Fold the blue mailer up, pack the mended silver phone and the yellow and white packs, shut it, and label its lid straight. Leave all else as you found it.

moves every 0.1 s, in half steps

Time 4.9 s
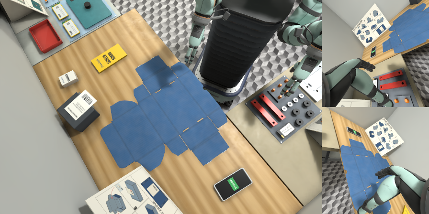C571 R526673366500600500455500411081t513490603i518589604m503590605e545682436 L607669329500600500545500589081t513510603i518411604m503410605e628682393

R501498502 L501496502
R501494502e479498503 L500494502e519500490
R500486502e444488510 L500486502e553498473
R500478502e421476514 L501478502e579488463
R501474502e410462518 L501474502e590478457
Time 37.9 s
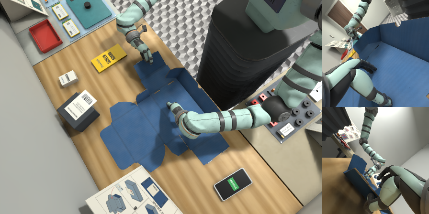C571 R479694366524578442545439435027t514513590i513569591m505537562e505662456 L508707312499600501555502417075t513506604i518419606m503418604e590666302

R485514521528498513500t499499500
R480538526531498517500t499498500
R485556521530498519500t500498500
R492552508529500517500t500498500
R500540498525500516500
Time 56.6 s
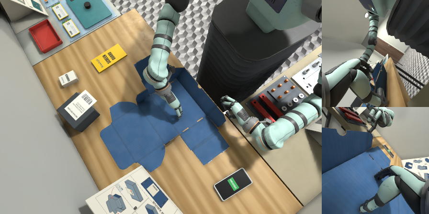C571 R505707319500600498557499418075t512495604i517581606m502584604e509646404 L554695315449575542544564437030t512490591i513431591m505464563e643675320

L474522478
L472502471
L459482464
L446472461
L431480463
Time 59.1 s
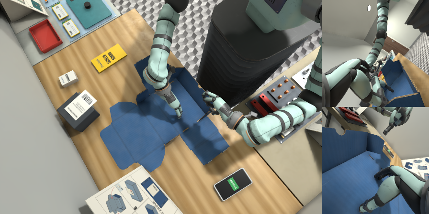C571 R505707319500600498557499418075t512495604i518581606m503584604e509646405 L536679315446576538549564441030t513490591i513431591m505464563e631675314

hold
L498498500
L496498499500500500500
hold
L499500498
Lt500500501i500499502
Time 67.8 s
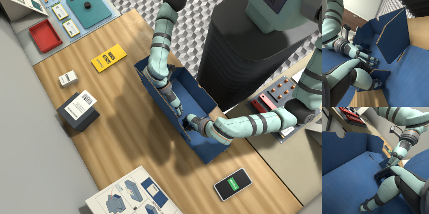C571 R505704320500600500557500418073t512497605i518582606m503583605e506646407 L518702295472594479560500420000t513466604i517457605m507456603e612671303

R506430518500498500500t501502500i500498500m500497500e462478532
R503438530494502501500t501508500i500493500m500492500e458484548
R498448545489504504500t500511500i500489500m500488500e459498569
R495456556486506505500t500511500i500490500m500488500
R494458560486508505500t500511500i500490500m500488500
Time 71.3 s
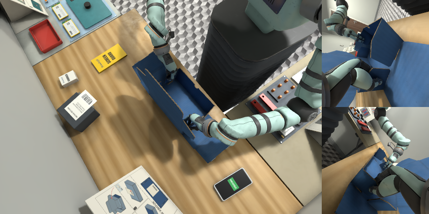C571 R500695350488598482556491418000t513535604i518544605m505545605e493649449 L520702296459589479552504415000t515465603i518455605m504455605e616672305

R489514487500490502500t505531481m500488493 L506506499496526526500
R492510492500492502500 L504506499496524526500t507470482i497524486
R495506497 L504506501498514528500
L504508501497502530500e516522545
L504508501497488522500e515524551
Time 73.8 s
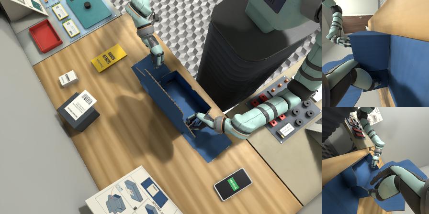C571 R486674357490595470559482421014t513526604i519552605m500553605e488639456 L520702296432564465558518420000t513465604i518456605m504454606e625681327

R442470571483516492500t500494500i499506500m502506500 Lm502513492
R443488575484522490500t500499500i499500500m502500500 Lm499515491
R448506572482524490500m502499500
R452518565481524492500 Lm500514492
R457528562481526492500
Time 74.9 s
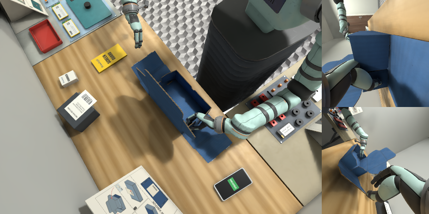C571 R468677380489588453533459415018t513524604i518554605m503555605e500646481 L520702296432564465558518420000t514465604i518456605m504454605e625681327

hold
R503496497
R505496495
R503496497
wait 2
R502544500490498498500
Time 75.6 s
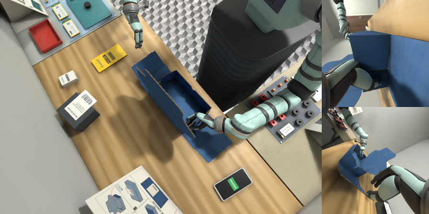C571 R468677380489588453533459415018t513524604i518554605m503555605e500645481 L520702296432564465558518420000t514465604i518456605m504454605e625681327

R502592500482496496500
R502608500482494496500
R507600496484492496500
R523566472488482499500
R538526453494472501500
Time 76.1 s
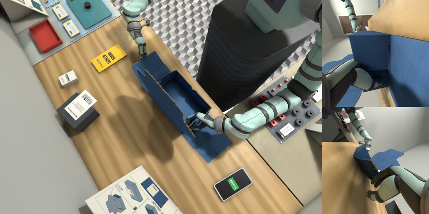C571 R471701377498580440538445426018t513524604i518554605m503555605e510663470 L520702296432564465558517420000t514465604i518456605m504454605e625681327

R535496455503474503500 Lm500514491
R524478467509484504500t500497500i500503500m500503500
R518472475509488504500m500504500
R518472477509488504500
R518472475503488503500
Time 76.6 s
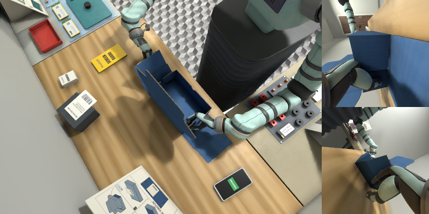C571 R478697369505583444552450431023t512521604i518557605m503558605e505660464 L520702296432564465558518420000t514465604i518456605m504454605e625681327

R518474475498488500500
R518472475496486499500
R518474477497486497500t500496500i500504500m500504500
R518480477491486494500
R517488479486488491500m500505500
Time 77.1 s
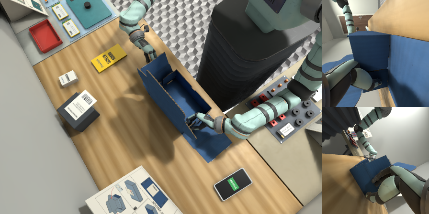C571 R483691362514580442559446440029t512519604i518560605m503561605e502659458 L520702296432564465558518420000t514465604i518456605m504455605e625681327

R517492481482492488500t500495500i500505500m500507500
R514494483482494488500t500497500i500503500
R515496481484494490500t500494501i500506501m500509500
R517498479484496490500t500497500i500503500m500506500
R517498479484496488500t500493500i500506500m501509499
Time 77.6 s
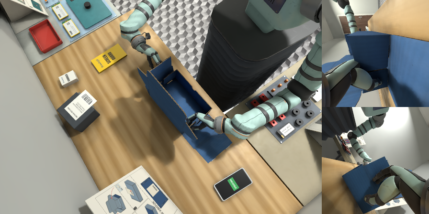C571 R487690357527568431556431454042t512513604i518566606m503569605e505663451 L520702296432564465558518420000t514465604i518456605m504455605e625681327

R517500479486496491500t501497500i500502500m501505500e518516467
R518500477489496493500t501494500i500506500m501509500e520516468
R518500477493496494500t500497500i500503500m500505500e517512471 Lt508472484
R517498479495498497500t500495500i500507500m500507500e514510477
R517498479t500497500i500506500m500503500e514508483
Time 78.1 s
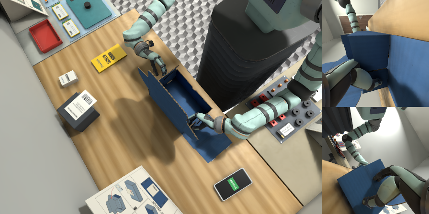C571 R492690352534559426552423463054t513507604i518570605m504577605e510666443 L520702296432564465558518420000t514465604i518456605m504455605e625681327

R520498474503502503500t500496500i500509500m500504500
R524496469511504507500t500498500m499501500
R524496467516504510500t500499500i500509499m499498500
R520498468518506512500m499496500 Lt503467481i498521488m500508496
R514502475i499512499m500496500
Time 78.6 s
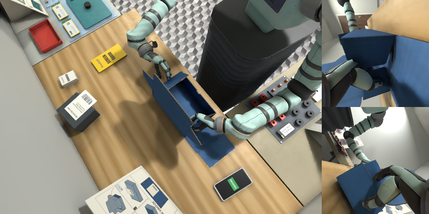C571 R496689347529566431556430456056t513504604i519567604m503578605e511667443 L520702295432563463558517421000t514468604i518457605m503459603e625681327

Ri499515500m500497501
Ri499517500
Ri499519499
Ri498520499
R508506483509504506500t500501500m500499500
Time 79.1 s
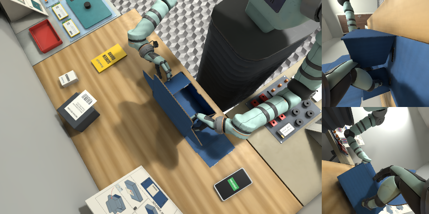C571 R496688346528567431556430455056t513504604i518569605m503575606e511667443 L521702295432564463559517421000t513467604i517457605m502459604e625681327

R511508478520506513500i498519499
R512510474526510519500t500502500i500505500
R510512474530512521500t500502500i500504500m500498500
R509516478532512522500t500501500i500501500m500499500
R507516481532512522500t500503500i500511501m500497500
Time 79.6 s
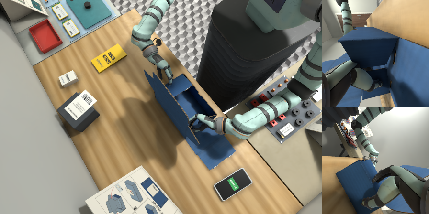C571 R497691344512583445562451439047t513506604i518558603m503573606e507664445 L521703294433564462559516421000t512469605i517458604m502459604e625681327

R504520484532512522500t500503500i499507502m500496500
R502532482534512522500t500503500i499515502
R500542482534512522500t500503500i499507503m500496500
R497552485535512525500i499516504
R493502496499498498500t500502500i500519505 L495502495500500500500
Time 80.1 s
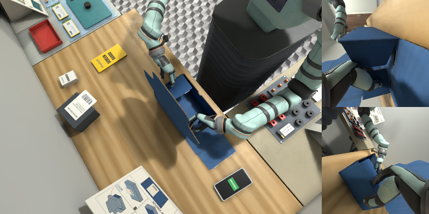C571 R499690343494594466562476425039t513509604i518553600m503568605e500656443 L521702295433563462559516421000t512469605i517458604m502459604e624681327

Ri500524506
R493508494493500496500i501523503
Ri501515501
Ri501506500
Ri500494500m500501500
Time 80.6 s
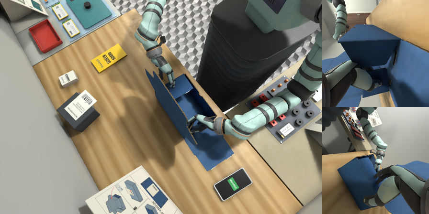C571 R497690343498592462562471427050t513510604i518580606m503567605e501658444 L520703293433564462560516422000t512467604i517457605m501458604e624681327

Ri500489500 Lt505467481i499521488m503509494
Rt500496500i500494500m501505500
R504500499493504496500m501506500
R512500494480508489500t500497500i500497500m500503500
R520502494473506483500t500497500i500499500m500503500
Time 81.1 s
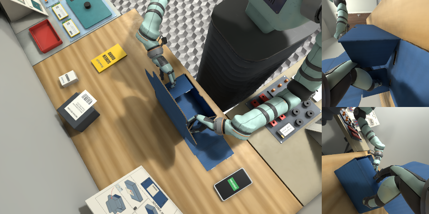C571 R499690341501590455559464428052t513507604i518572605m504572605e503661445 L520702293433564462560516422000t512467604i517457605m502457604e624681327

R526504496473498483500t500499500m500501500
R524506493482496490500t500498500i500501500
R518508492496500499500t500499500
R512506494503502503500
hold
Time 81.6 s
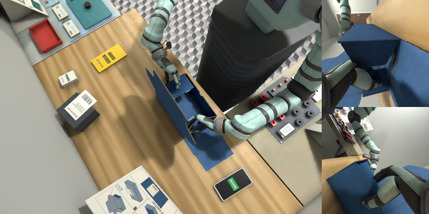C571 R504691339507583445556451433055t513506604i518573605m504573605e509666446 L520702294433564462560516421000t512466604i517457605m502457604e624681327

hold
R504506501513506507500t500502500i500499500m500499500
R506514501527512517500t500504500i500498500e486486499
R504516499530512519500t501516499i500490500m500495500e482482490
R503514497531510517500 Lt505468482i499522487m502510493
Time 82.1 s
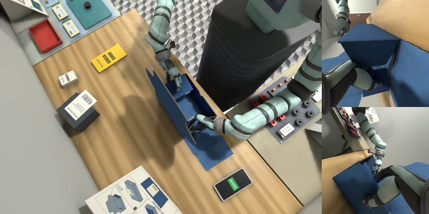C571 R505694340496591459555468423049t513510604i517571605m504572605e507663445 L520702294433564462560516421000t512466604i517457605m502457604e624681327

R501516496531510517500t500507500i500493500
R501518496531510517500m500497500
R501520496531510517500
R500522498531510517500t501505500i500496500m500496500
R498522500533508518500t501506499
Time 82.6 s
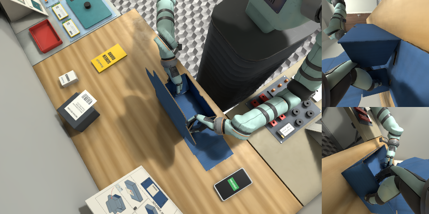C571 R504700340477597487550501414037t513516604i517565605m504567605e503658436 L520703294433564462560516421000t512466604i517457605m501457604e624681327

R498518500529508517500t501506499i500495500m500497500
R497508505518506510500t501506499i500495500m500496500
R495500511t500507499i500494499m500496499
Rt500508499i500493499m500496499
Rm500497499
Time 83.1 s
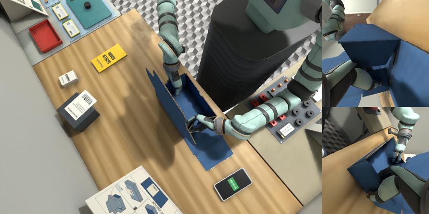C571 R503702341469595502546517413025t513523603i518562605m504561605e502656432 L520703294433564462560516421000t512466604i517457605m501457604e624681327

Ri500493499m500497500
Rt500505499i500492499m500496500
R500498502498500500500t500507498i500491498
R499496506493498496500t501509498i500491498m500496499
R498494508485494492500t501511497i499490498m500496499
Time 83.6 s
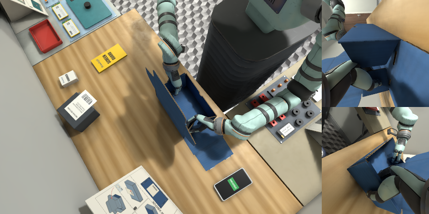C571 R503702341470595501546515413023t513524604i518560605m504559605e502657433 L520703294433564462560516421000t512466604i517457605m501457604e624681327

R498496508478494489500t501511497i499489498m500495499
R498498510477492486500t501512497
R498496510477492486500t501512497i500488497m500494499
R496496509478494489500t501513496i500487496m500494498
R497496505485496492500t501513496i500485496m500492498
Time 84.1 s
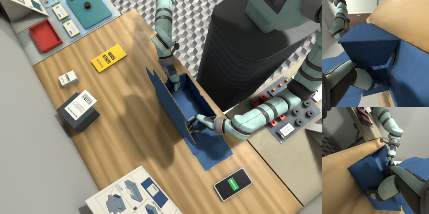C571 R502702342483596479553491415018t514528603i518559606m504558606e503660442 L520703294433564462560516421000t512466604i517457605m501457604e624681327

R499498504t500514495i499484495m500492497
Rt500515495i499484495m500491497
Rt501516494i499484495 Lt506469483
Rt501517493i500485495
Rt501518493i500485495m500493497
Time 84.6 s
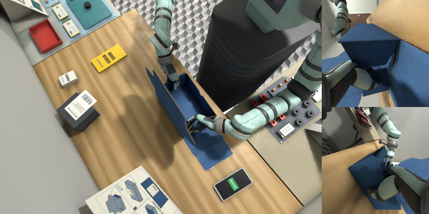C571 R502702343484596477553489416012t514530603i517554605m504554604e504660443 L520702294433564462560516421000t512466604i517457605m501457604e624681327

R502496500t501518493
R502496500t502519492i499486495m500494498
R502496500t502519491i499487495m500494498
Rt502520491i499487495 Li499523486
Rt502520491i500487495m500494498
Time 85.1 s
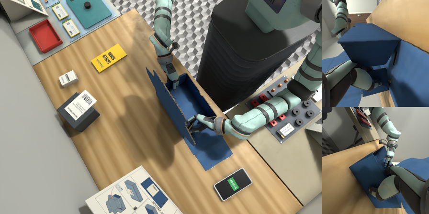C571 R502702343484596477553489416004t514533602i517549604m503550603e503660443 L520702294433564462560516421000t512466604i517457605m501457604e624681327

Rt502522490i500485494m500493498
R498496500t502523489i500484494
R491496502500498500500t503524488i499483493m501492497
R482498506500494500500t503525487i499481492m501490496
R474498513500490500500t502520491i500484493m501491496
R472498516500492500500i502483493
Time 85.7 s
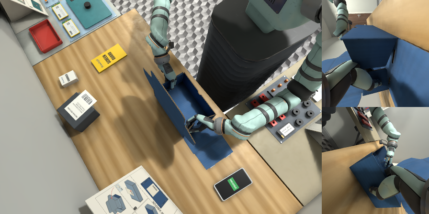C571 R499702344485596476557488419003t513535602i517551605m504551605e502659443 L520702294433564463560516421000t512466604i517457605m501456604e624681327

R476498515500494500500t502522489i500480491m500489495
R483498512500496500500t503525486i500478490m500487494
Li499520488m503513493
hold
hold
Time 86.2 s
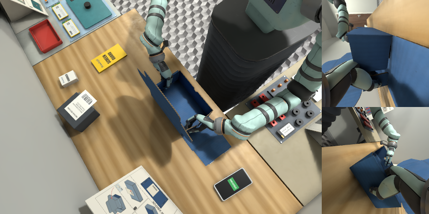C571 R495702345486596475560488421003t512535602i515550605m502551605e501658444 L520702294433565463559516421000t511467604i517459604m504455604e624681326

hold
hold
R501500502498502508500
R504502501496504518500
R508502500495504519500 Lt508468482
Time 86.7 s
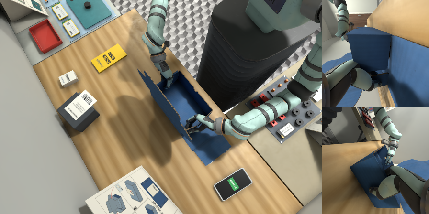C571 R495702345480594474559490420003t512534603i515550605m502550605e502659445 L520702294433564463559516421000t511467604i517459604m506456604e624681326

R509502498495504519500
R509504498495504519500t503524487i502482491m502489494
R506504499495504519500t504527485i501481491m502489494
R506506499496504518500i502481491 Lt509468481i499519489m499513492
R506506499493504519500t505528484
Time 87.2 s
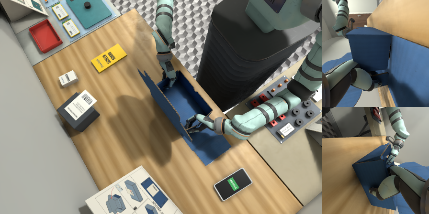C571 R496702345463588471557497418003t512533603i518548604m504549604e505662448 L520702294433564463559516421000t511467604i517459604m505456604e624681326

R508510502490502524500i499483492
R508512502487502530500
R508514500484502531500 Li499518489m501512493
R506516499483500529500e549536518
R506518501486498523500t506530484i501481491m500491496
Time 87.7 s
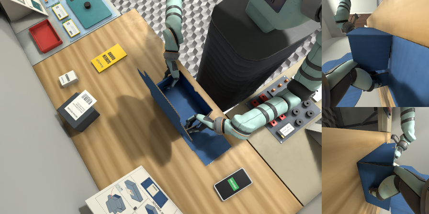C571 R496702345443573461556499417003t512531603i515547604m504548604e514669452 L520702294433564463559516421000t512467604i517459604m505456604e624681326

R503520503489498522500t503524489i501486494m500494497 Lm499513492
R503522503490498518500t501509497i500496498m500499499
Rt499501499i499502500m500502500
Rt500500499i500503500m500503500 Lt510467481
Rt500501499i500503500m500503500
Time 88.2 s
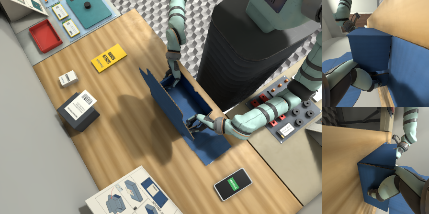C571 R497702345440569460555500417007t512528604i516547604m504548603e516671452 L520702294433564463559516421000t511467604i517460604m504455604e624681326

Rt500501499i499504500m500503500
Rt500500499i499504500m500504500
Rt500500499i499502500
R497516505493498511500
R495498503500498498500
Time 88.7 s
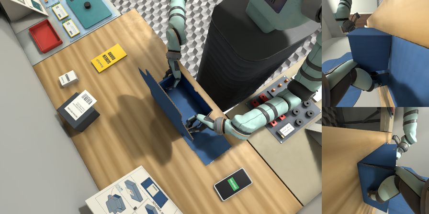C571 R497702345440569460556500417015t512525603i515551604m504553604e516671452 L520702294433565463559516421000t511467604i517460604m504455604e624681326

R493476503509500486500m500500501 Lt511467481
R494458499513500478500
R497454497517498473500t501499501i501502501m500501501
R499460496517498471500t501498501i501503501
R497466495519500470500i501503501m499501500
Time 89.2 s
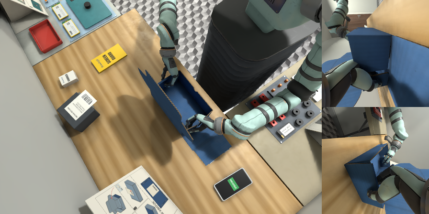C571 R496694345458586471556500417016t512525604i515552604m504554605e505662447 L520702294433565463559516421000t512467604i517460604m504455604e624681326

R497468495522500468500i502503501
R497468497522500468500m499501501
R496472501520500468500
R495476503520500468500
R493478504522500468500
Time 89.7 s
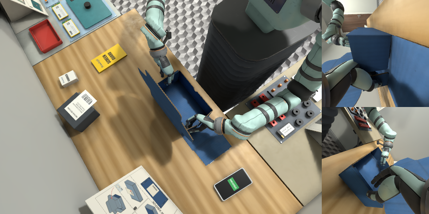C571 R496687345485598490556500417019t513524604i517555605m503555606e496651439 L520702294433565463559516421000t512467604i517460604m504455604e624681326

R492482508519498470500
R491496512513500480500
R493508513 Lt512467481i499517490
R496514509
R499514504
